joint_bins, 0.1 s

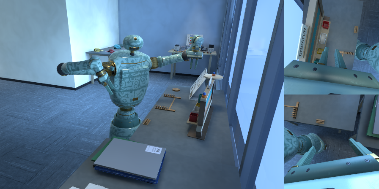R joints 87 104 -54 136 146 -91 4, 349 -330 310, 25 40 -88, 84 -54 0, 110. L joints 121 56 -74 90 155 -128 27, 525 291 427, 17 -30 -94, -88 -48 -1, 21. Torso joints 236. Base. Camera 1466 -910 744, -75 56 -35, 60 80 2

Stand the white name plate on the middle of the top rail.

128 128 128 128 128 128 128 255 129 128 128 129 129 128 129 49 128 128 128 128
